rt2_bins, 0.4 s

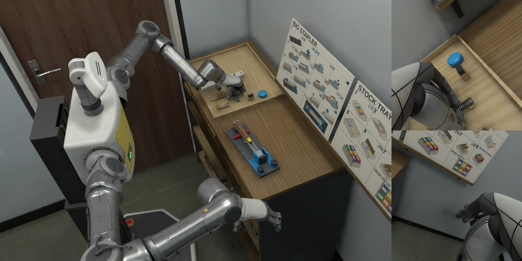R 532 -421 254, 0 0 -100, 100 -1 0, 104, tips 9 -10 133, 25 112 135, 7 113 135, -11 113 131. L 583 410 12, 0 -1 -100, -97 -25 0, 1, tips 18 -38 122, 19 -63 123, 7 -47 72, -11 -45 64. Base. Camera 442 -1109 1428, -3 69 -72, 99 -9 -13

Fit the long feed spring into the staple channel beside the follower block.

0 128 128 128 128 128 128 0 128 128 128 128 128 128 128 128 128 128 128 128 128 128 140 128 128 128 255 128 128 128 128 128 128 128 128 127 128 128 128 128 128 128
